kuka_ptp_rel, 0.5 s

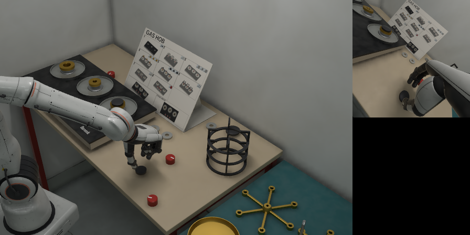R joints 48 -13 136 32 44 -87, 408 -225 60, -1 0 -100, 100 -6 -1, 47, tips 21 32 176, 34 102 177, 8 101 177, -14 57 92, -30 56 83. Torso joints 367. Base. Camera -591 -940 1187, 69 39 -61, 49 -87 0

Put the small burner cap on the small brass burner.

PTP_REL {A1 1.22, A2 0.36, A3 0.61, A4 1.25, A5 -0.02, A6 -1.71}
GRIP(49.4)
SET_thumb({thumb_x 0.0, thumb_y -2.0, thumb_z 0.8})
SET_middle({middle_x 1.0, middle_y 1.5, middle_z 0.8})
SET_ring({ring_x -1.0, ring_y 0.0, ring_z 1.4})
SET_little({little_x 0.4, little_y 0.0, little_z 1.5})
